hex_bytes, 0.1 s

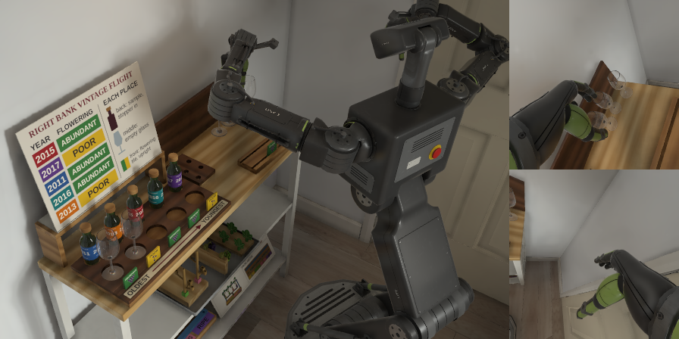R 500 925 1744, 0 100 0, -35 0 94, 96, tips 15 -12 123, 21 106 124, 4 106 125, -13 107 122, -28 104 102. L -13 1026 1679, 0 100 0, 29 0 -96, 68, tips 15 -5 125, 24 -88 125, 6 -88 125, -10 -40 66, -21 -39 59. Base. Camera 1256, 3 65 76, 100 -4 0

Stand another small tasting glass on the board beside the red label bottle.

80080080080080080000080080080080080080080080080080080080080080080089E6F78397F97FD85D4AE800800800800800800800800800800800800800800800800800800
